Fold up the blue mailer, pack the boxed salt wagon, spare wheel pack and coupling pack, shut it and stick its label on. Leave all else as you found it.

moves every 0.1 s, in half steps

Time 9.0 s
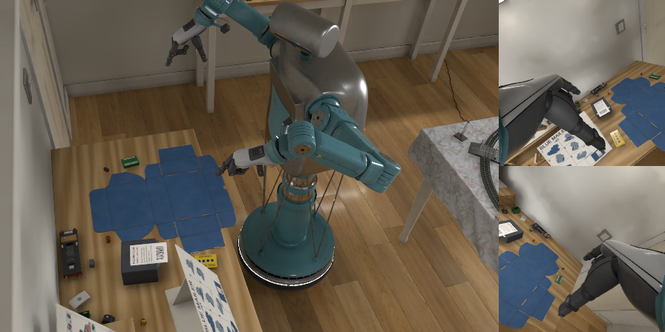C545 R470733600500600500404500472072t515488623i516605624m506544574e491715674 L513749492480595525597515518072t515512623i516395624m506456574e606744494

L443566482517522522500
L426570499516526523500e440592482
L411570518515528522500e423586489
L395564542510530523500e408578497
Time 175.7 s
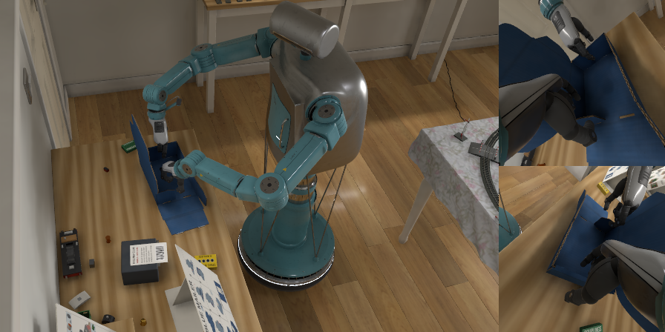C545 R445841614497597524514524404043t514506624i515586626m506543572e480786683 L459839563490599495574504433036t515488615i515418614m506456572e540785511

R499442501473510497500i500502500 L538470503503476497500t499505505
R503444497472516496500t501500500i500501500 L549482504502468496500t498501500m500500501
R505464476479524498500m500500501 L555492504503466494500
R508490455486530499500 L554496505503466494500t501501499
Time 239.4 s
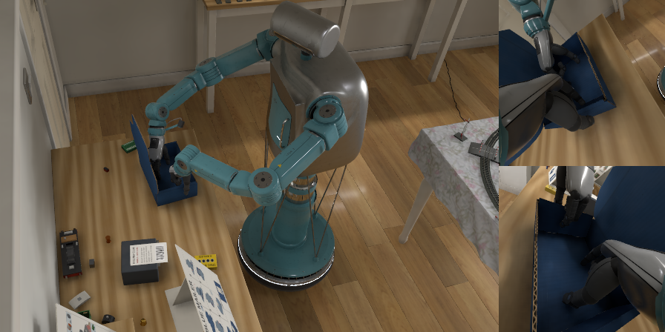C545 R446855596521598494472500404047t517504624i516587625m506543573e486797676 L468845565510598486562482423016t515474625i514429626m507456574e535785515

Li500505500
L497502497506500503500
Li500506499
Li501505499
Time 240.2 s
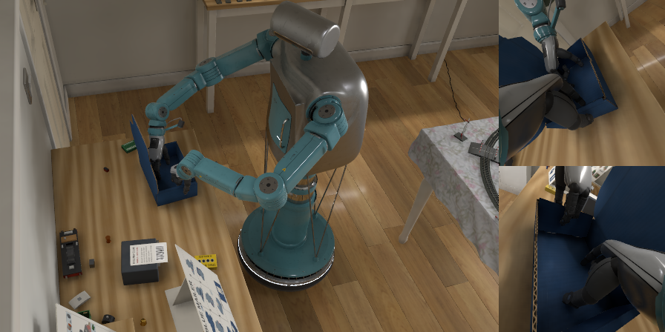C545 R446855596521598494472500404047t517504624i516587625m506543573e486797676 L468845565505600492563490423010t515469624i515432626m507456574e539787512

L499510496t501495499i501510498m500500499
L499512496m500500498
L499512496m500500498
Lt500496499m500500498
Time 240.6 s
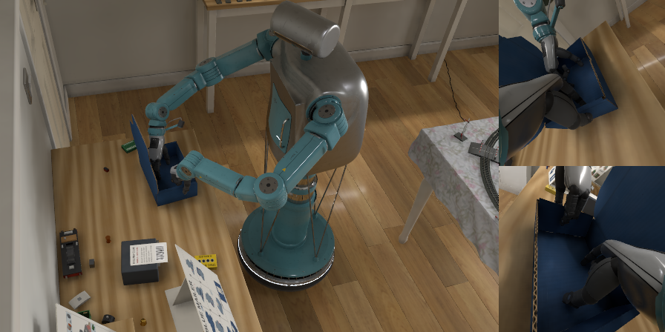C545 R446855596521598494472500404047t517504624i516588625m506543573e486797676 L467846565505600492562491423007t515467624i515435625m507456572e539787512

Lt500494498i501508498
Lt500493498i501509498m500501498
Lt501493498i502510498
Lt501492498i502510497m500501498
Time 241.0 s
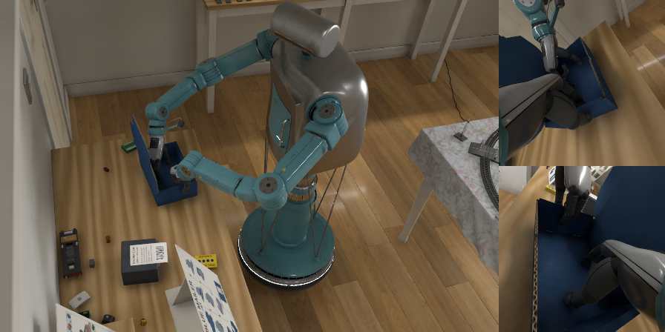C545 R446855596521598494472500404047t517504624i516588625m506543573e486797676 L467846564505600492562490423004t515466623i515437625m507456570e539787512

Lt501491498i502511497
Lt501490497i501512496
Lm500499507
hold
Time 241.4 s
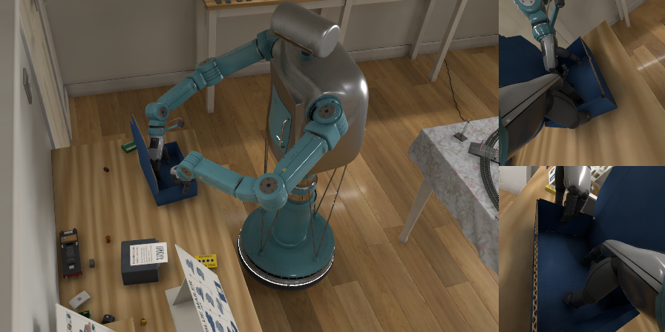C545 R446855596521598494472500404047t517504624i516587625m506543573e486797676 L467846564505600492563490423003t515464623i515437625m507456568e539787512

Lm500498508
Lm500498508
Lm499498508
Lm499498508
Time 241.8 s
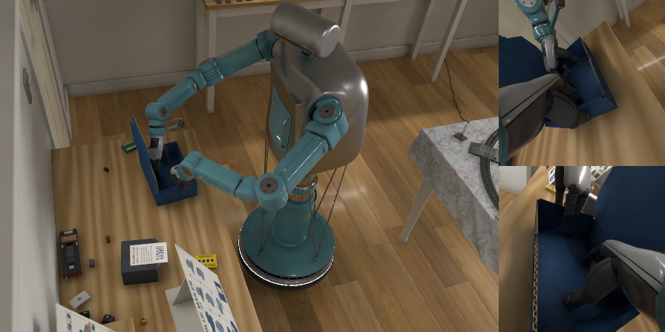C545 R446855596521598494472500404047t516504624i516587625m506543573e486797676 L468846564505600492563491423002t515464623i515438625m507456572e539787512

Li502511497m498497508
hold
hold
hold
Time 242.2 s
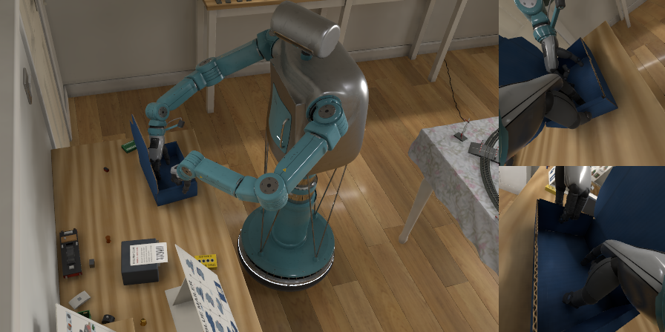C545 R446855596521598494472500404047t516504624i516588625m506543573e486797676 L467845564504600492563491423003t515465623i516440625m506454575e539787512

hold
Lm501505501
Lm502506499
Lm503506499
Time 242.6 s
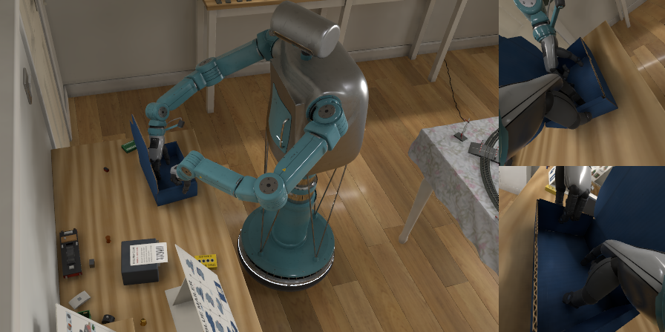C545 R446855596521598494472500404047t516504624i516588625m506543573e486797676 L467846565505600492562491422003t515465623i516440625m506455580e539787512

Lm503506499
Li501508498m502506499
Li501507498m501506499
Lt501488496m499507499
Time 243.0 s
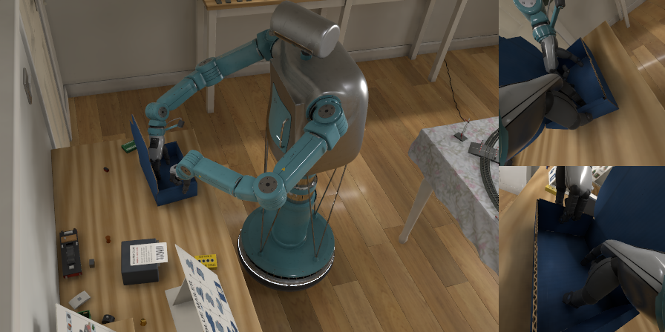C545 R446855596521598494472500404047t517504624i516588625m506543573e486797676 L467845565505600491562490422002t515467624i516442625m508458582e538787513

L502514493
L503518492
L503522492
L505524490
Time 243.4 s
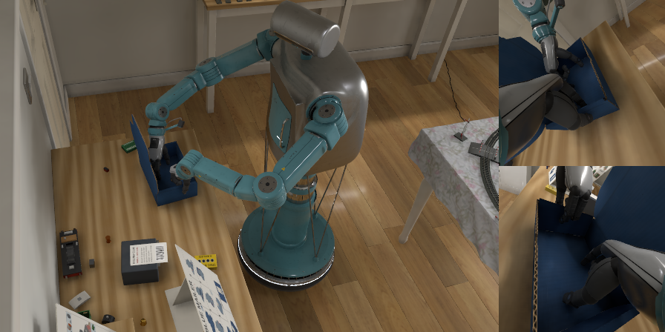C545 R446855596521598494472500404046t517504624i516588625m506543573e486797676 L467846565505600491562490422002t515469624i516442624m507461581e538787513

L505528490m500498507
L505530490m500496508
L505532490m499495509
L505534490m499495509
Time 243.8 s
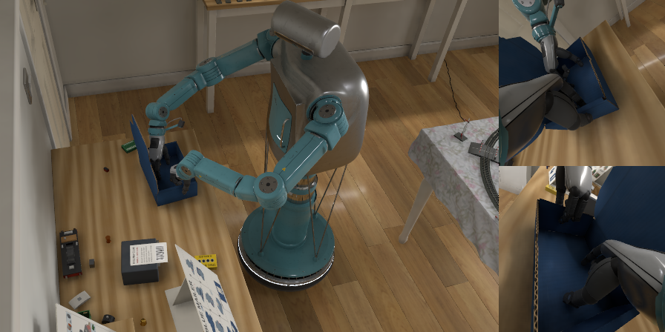C545 R447854596520598494472500404046t516504624i516588625m506543573e486797676 L467846565504600491562491422003t514468624i516443624m507458583e538787513

hold
L503532492m499500505
hold
hold
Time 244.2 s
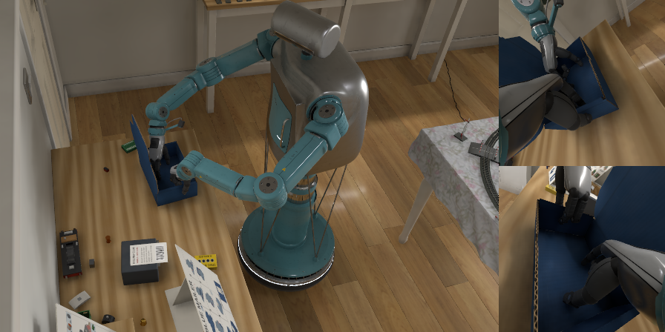C545 R447854596520598494472500404046t516504624i516588625m506543573e486797676 L467847565504600491562491422003t514468624i517443624m506456583e538788513

L502532490
L502534490
L503534489
L503536489
hold
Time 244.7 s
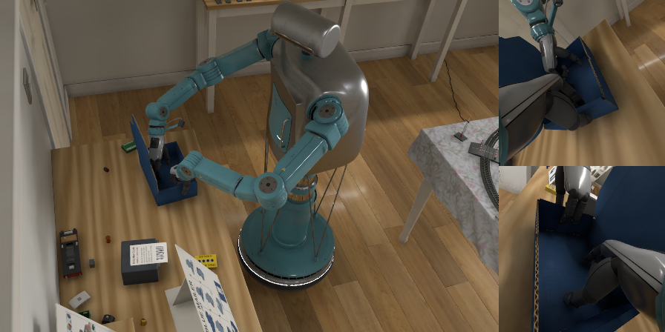C545 R447854596520598494472500404046t516505624i516588625m506543573e486797676 L467847565504600491562491422003t513468624i517444624m506456582e538788513

hold
L503536489
L503538489
L503540489
L503540489
hold
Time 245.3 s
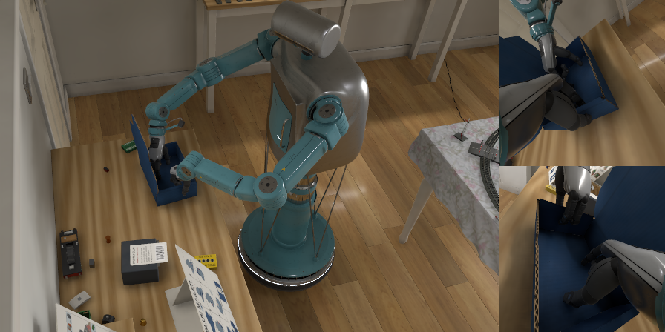C545 R447854596520598494472500404046t516505624i516588625m506543573e486797676 L467847565504600491562491422004t513469624i517445623m506456581e538788513

hold
L505538487
hold
Li499493500m499506499
hold
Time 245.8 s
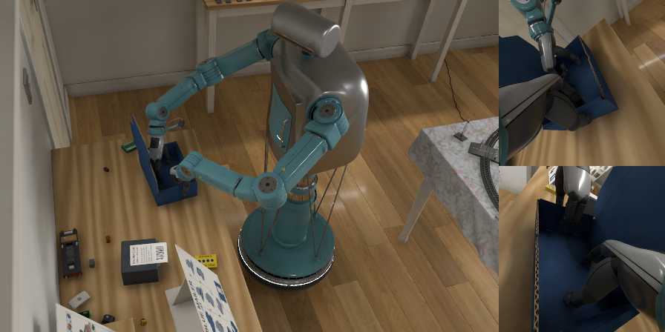C545 R447854596521598494472500404046t516505624i516588625m506543573e486797676 L467848565504599491562490422005t513469624i517442623m506456579e538788514

hold
Li499494499m499506499
Li499494499m499506499
Li499494499
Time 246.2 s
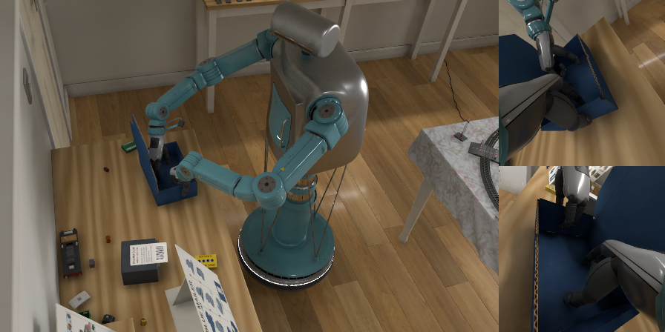C545 R447854596521598494472500404046t516505624i516588625m506543573e486797676 L467849566504599490562489422009t512470624i516435623m505457576e538788514

Li499498500m500506499
L506528486
hold
hold
Li504506501m501506499
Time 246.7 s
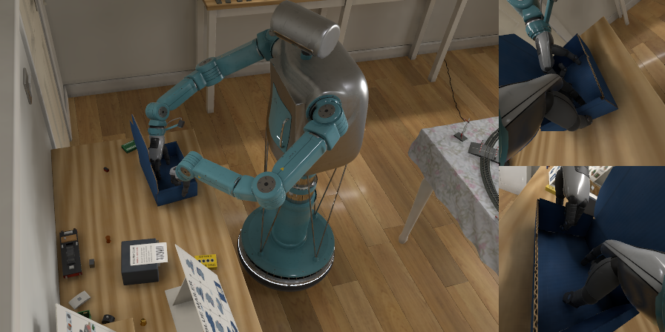C545 R446854596521598494472500404046t517505624i516588625m506543573e486797676 L466849566505599490562489422010t512471624i515433623m505458575e538788514

Li504513496
Li504513496
Li502513495m501506499
Li501513494
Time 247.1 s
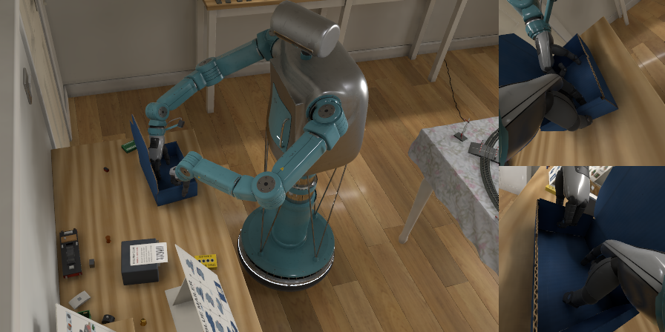C545 R446855596521598494472500404046t517505624i516588625m506543573e486797676 L466849566505599490562489422005t512471624i520443620m506458575e537788514

Li501513494m500506499
Li500512494m500506498
hold
hold
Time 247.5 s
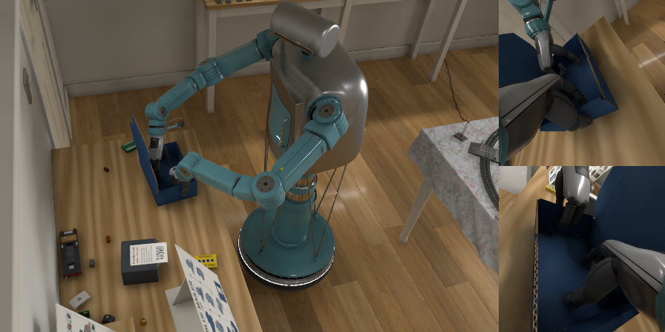C545 R446855596521598494472500404046t517505624i516588625m506543573e486797676 L466849566505599490562489422004t512471624i522447619m506458574e537788515

hold
hold
Li499512493m499506498
hold
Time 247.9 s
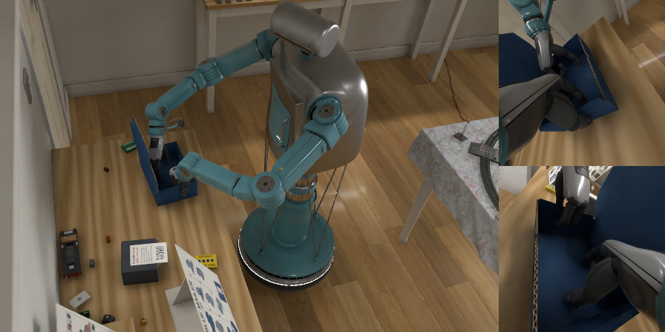C545 R446855596521598494472500404046t517505624i516588625m506543573e486797676 L466849566505599490562489422003t512472624i525449618m506458574e537789515

hold
Lm499506498
Lm499506498
Lm500506498
Lm501506498
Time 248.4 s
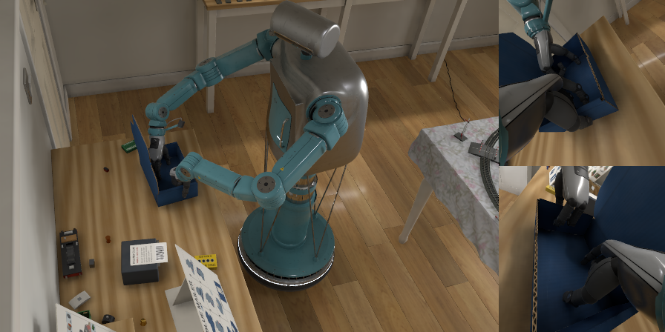C545 R447855596521598494472500404046t518505624i516589625m506543573e486797676 L467850566505599490562489422002t511473624i526451617m505460573e538789514

hold
hold
L502514487500500497500t504487498i496501501m501497501
L499506490497502494500t505478494i493493505m501498499
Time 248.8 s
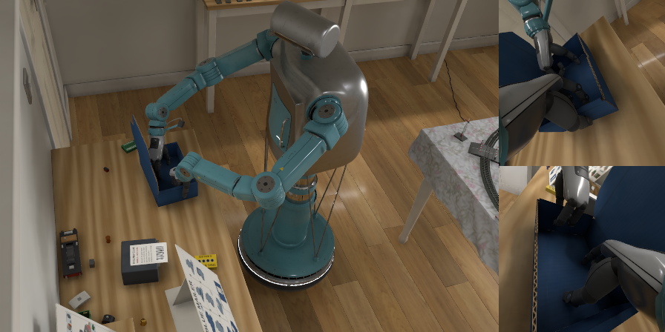C545 R447855596521598494472500404046t518505624i516589625m506543573e486797676 L467850566507599489562487422002t511472624i525451617m506460573e537788515

L498504489492500491500t506470490i493497503m501499498
L496502493488500489500t505476492i495502500m500500497e478482512
L495502494485500489500t504482495m500500497
L493502495488498489500t503488497i499502500
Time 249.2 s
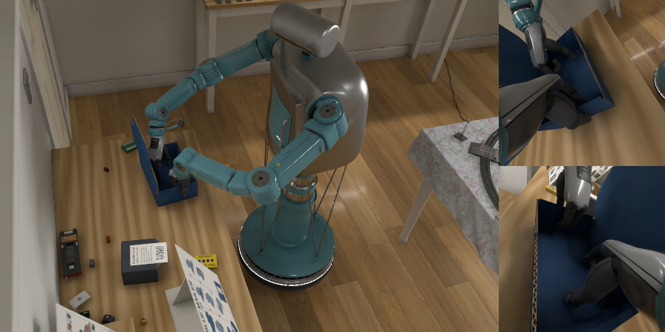C545 R447855595521598494472500404046t518505624i516589625m506543573e486797676 L467850564515597480559475424002t512466624i518443622m506456572e533785518

L493506495492498494500t502492498i499499500m500500497
L495508494t501495499i499497501m500500497
L495510494t501496499i498495501m500500497
L495510494t501497500i498495502m500500497
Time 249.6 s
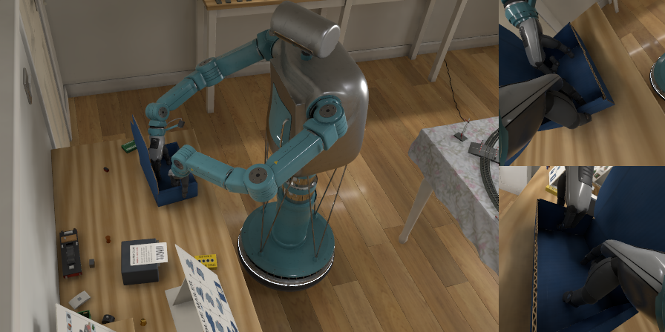C545 R447855595521598494472500404046t518505624i516589625m506543573e486797676 L467850564517596477559471425005t512466624i517438623m506455569e531785519

Li499495501
Lm500501499
Lt502497499i500498500m500502500
Lm500502502
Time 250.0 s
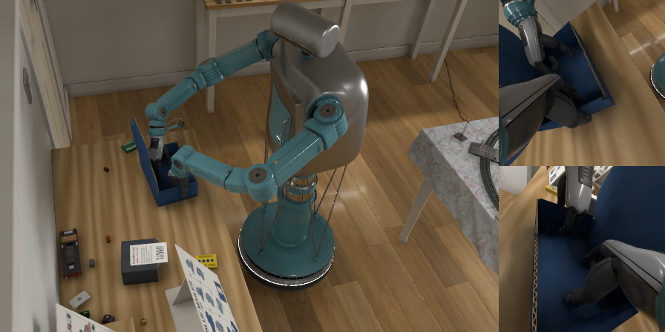C545 R447855595521598494472500404046t518505624i516589625m506543573e486797676 L467850564517596476559471425008t513467625i516433624m506455567e531785519

hold
Lt500494498i500505499
Lt504483495i501512497m500501501
Lt505474490i503521493m500501499
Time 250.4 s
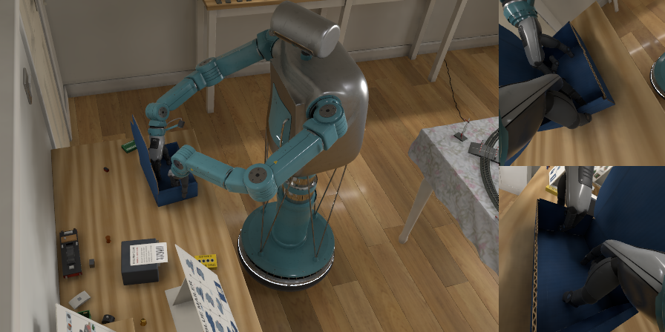C545 R447855595521598494472500404046t518505624i516589625m506543573e486797676 L467850564517596476559471425005t513466624i516437624m507455568e531785519

Lt505471488i503521492m500500498
Lt505471487m500500497
Li502516494m500500497
Lm500500498
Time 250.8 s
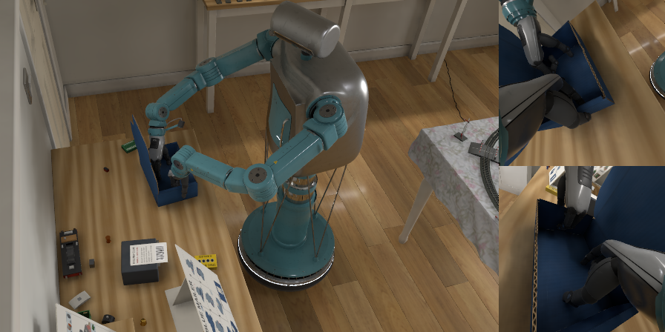C545 R447855595521598494472500404046t518505624i516589625m506543573e486797676 L467850564517596476559470425003t513464623i517440623m506453567e531785519

Lt505473489
hold
Lt506472488
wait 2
L496508498
L496510498
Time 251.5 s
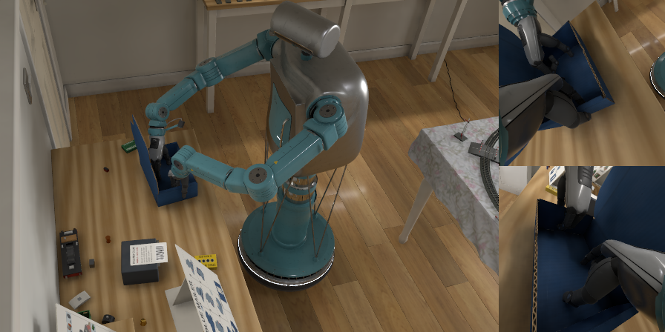C545 R447855595521598494472500404046t518505624i516589625m506543573e486797676 L467850564517596476559471425003t513464624i517440623m506452567e531785519

L496512498
L496516498
L496518498
L497520497
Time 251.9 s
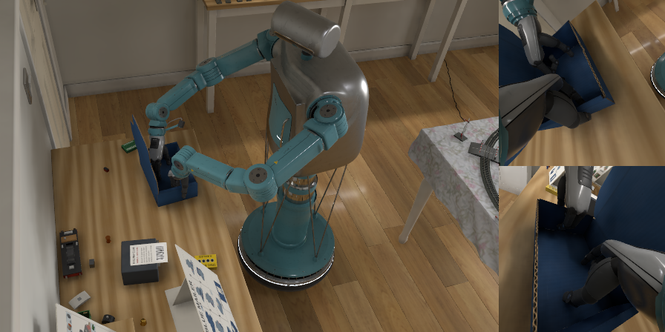C545 R447855595521598494472500404046t517505624i516589625m506543573e486797676 L467851564517596476559471425002t513464624i517441623m506452566e531785519

L497524497
L497526497
L497526497t505473488i502516493m500501499
L497526497
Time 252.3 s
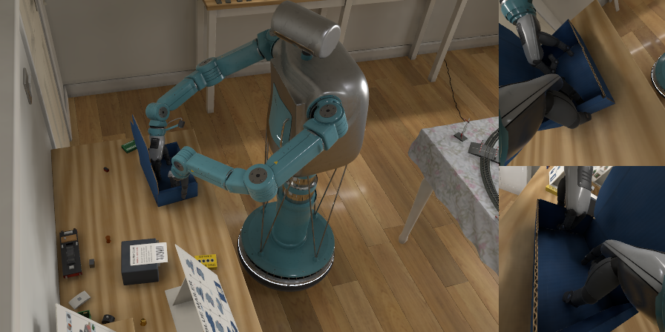C545 R447855596521598494472500404046t517505624i516589625m506543573e486797676 L467852564516596476560471425001t513465624i517444622m507452564e531786520

hold
Li502512495m500502500
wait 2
L499514499t504478492i500505498m500502500
L499508499t504483494i499501500
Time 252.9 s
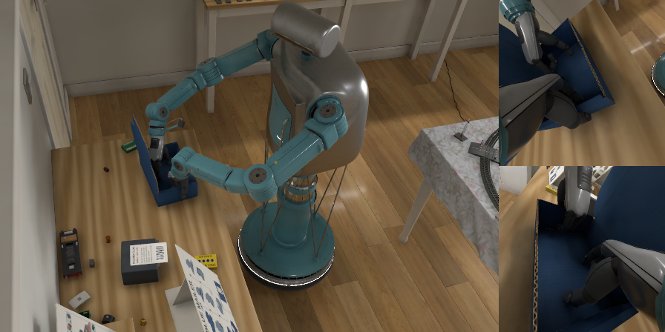C545 R447855596521598494472500404046t517505624i516589625m506543573e486797676 L467852564516596476559471425001t513465624i518446621m507452563e531786520

L497502500t504486496i499498501
L497498500t503489497i499496502
L497490500t503491498i499495502
L497482500t503493499i499495502
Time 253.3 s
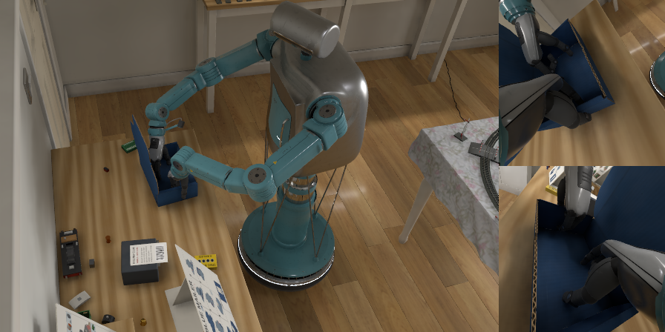C545 R447855595521598494472500404046t518505624i516589625m506543573e486797676 L467852564517595476559470425004t513466624i516442623m507452564e531786520

L496474498504500502500t503495499i500496501m500502499
L497470497506500503500t502496499i500497500m500503500
L497478497511500509500t501497499i500498500m500503502
L499486499519500515500i500501500m500502503
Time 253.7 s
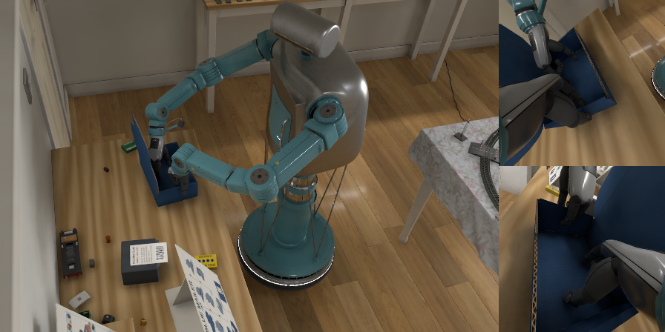C545 R447855595521598494472500404046t518505624i516589625m506543573e486797676 L467846563514597480560476424006t514465624i516434625m507455565e533784517

L502494496526500520500
L502500496530500521500t500495499i501505499
L500504494529500520500
L500504494525500518500m500499499
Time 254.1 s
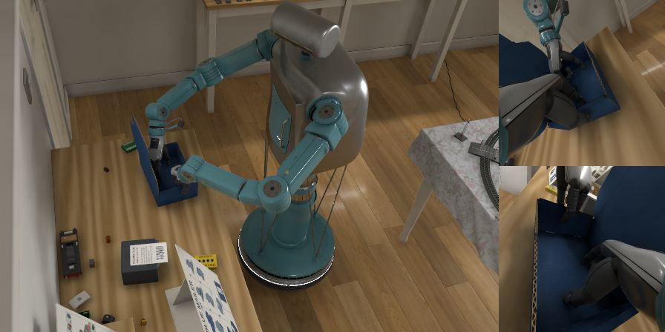C545 R447855595521598494472500404046t518505624i516589625m506543573e486797676 L467845563499600500562501421005t513466624i516435625m507456567e543788510

L499506496515500511500t500494499i500505499
Li500506498m500499498
Lt500494498i500507498m500500498
L497504500500500500500i501507498m500500498
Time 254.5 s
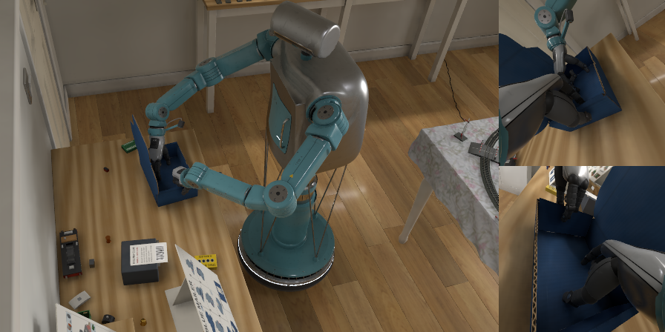C545 R447855595521598494472500404046t518505624i516589625m506543573e486797676 L467845563494600507561509421004t513465625i516436624m507455565e546790508

Li501504499
Lt501497499i500500501m500500501
Lm500500502
Lt501496499i500503499
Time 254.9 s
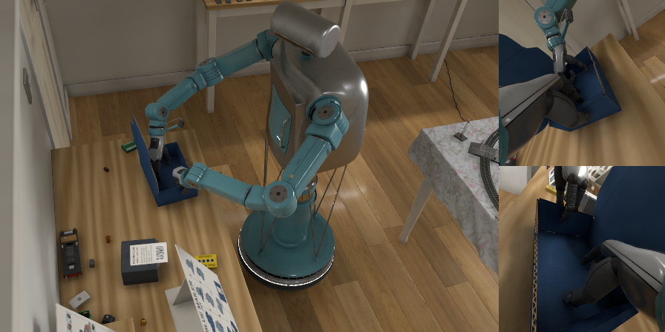C545 R447855595521598494472500404046t518505624i516589625m506543573e486797676 L467845563494600507561509421004t513464624i516436625m507456564e546790508

Lt502494499i501507498
L494506500t501494499m500500499
L496508501m500500498
L497508500t501493498i501507498
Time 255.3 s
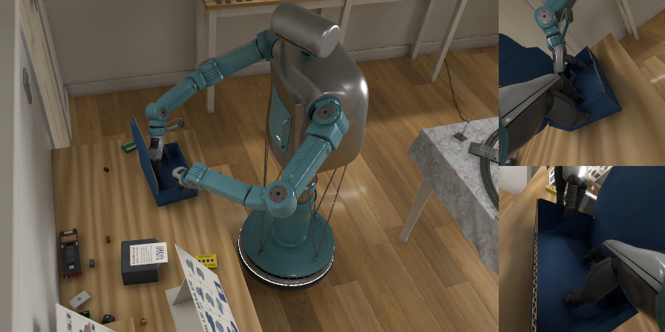C545 R447855595521598494472500404046t518505624i516589625m506543573e486797676 L467845563494600506561509421002t513464624i516438624m507456565e546790508

L497510500t501492498i501508497
L497510500t501490497i501510496m500499499
L496512501t501489497i501511496
L497514500t502487496i502512496
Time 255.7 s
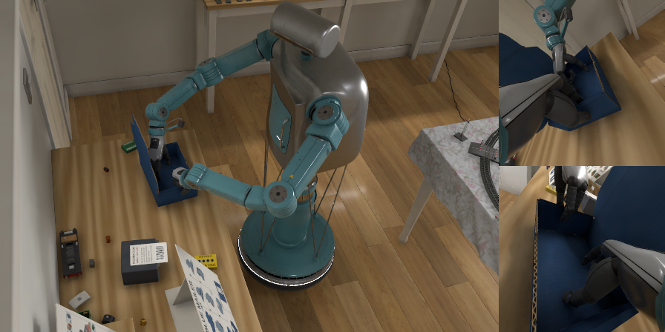C545 R447855595521598494472500404046t518505624i516589625m506543573e486797676 L467846563494600507561509422001t513463624i516441623m507455563e546791509

L497514500t502485495i502513495
L499516501
L499518501
L499520501
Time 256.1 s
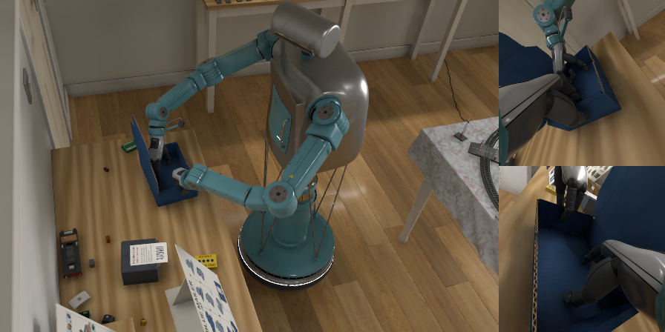C545 R447855595521598494472500404046t518505624i516589625m506543573e486797676 L467846563493600507561509422000t513463624i517442623m507455563e546791509

hold
hold
L499520501
L499522501
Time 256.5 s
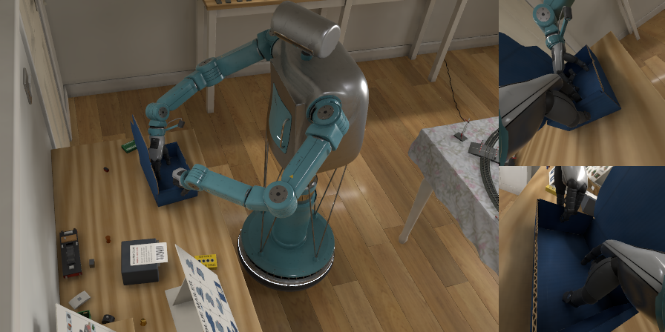C545 R447855595521598494472500404046t518505624i516589625m506543573e486797676 L467847563493600507561510422000t512463624i517442622m507455563e546791509

L499524501
L499524501
Lt505482493i501507498
hold
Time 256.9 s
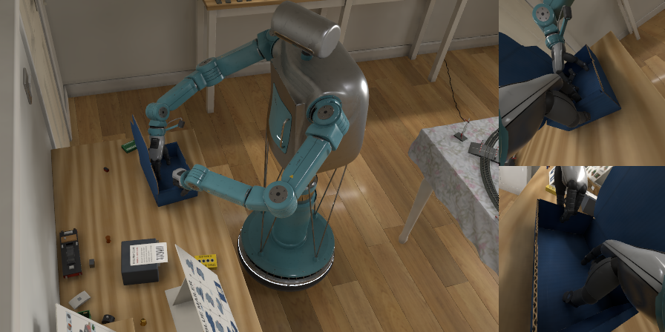C545 R447855595521598494472500404046t517505624i516589625m506543573e486797676 L467847563493600507561510422000t512463624i517442622m507454562e546791509

hold
L500526500
hold
L499528501
L499530501
Le498504504
L500530500
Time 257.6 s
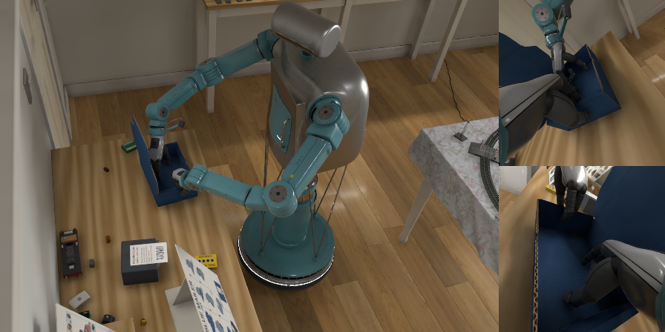C545 R447855596521598494472500404046t517505624i516589625m506543573e486797676 L467847563492600506561510421000t512463624i517443622m507454562e546791509

hold
hold
L500526500t506475490i502514495
L500522500t506473489i502516494
L499520501t506473488
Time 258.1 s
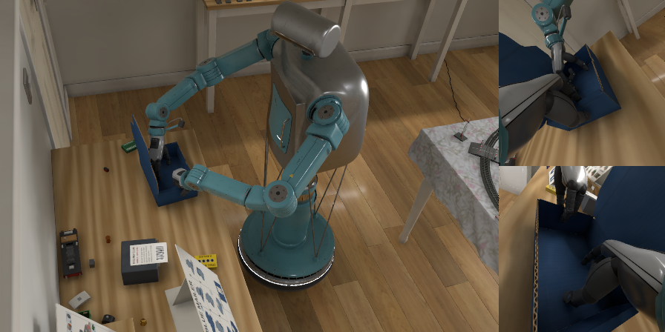C545 R447855596521598494472500404046t517505624i516589625m506543573e486797676 L467847563493600506561509421000t512462624i517443623m507454562e546791509

L499518501i502516493
L499516501
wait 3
L499516501
hold
hold
L499520501
L499522501
L499526501
L499530501
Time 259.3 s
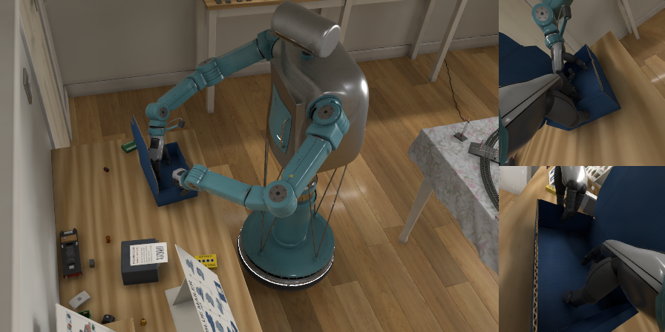C545 R447855596521598494472500404046t517505624i516589625m506543573e486797676 L467847563493600506561509421000t512462623i516444623m507454562e546791509

L499534501
L499536501
L500538500
L500540500
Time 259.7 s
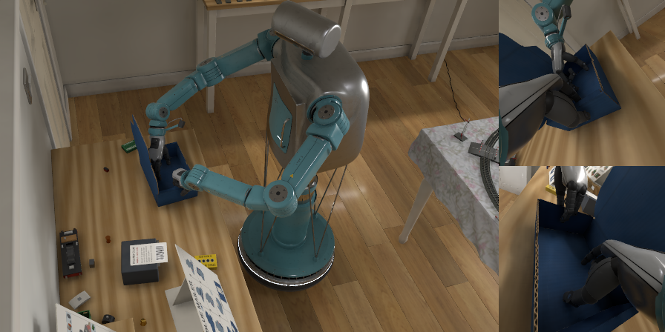C545 R447855596521598494472500404046t517506624i516589625m506543573e486797675 L467847563492599506561510421000t512463623i516444622m507453562e546791509

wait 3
Lt505476490i502511495
Lt505479492i502509497
Lt505480493i501507498
Lt505481494i501506498
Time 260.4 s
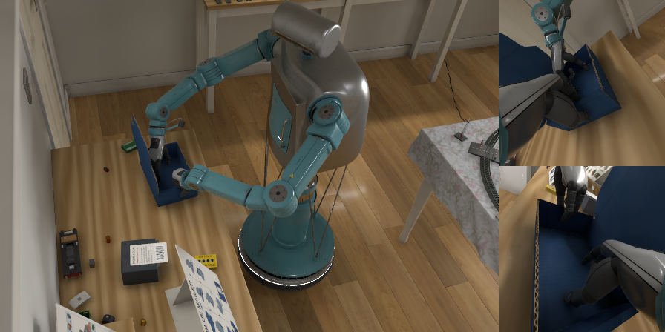C545 R447855596521598494472500404046t517506624i516590625m506543573e486797675 L467847563492599506561510421000t512463624i517444622m507453561e546791509

L500540500t505482494i501505498
Lt505483494
L500542500i501504499
Li500503499
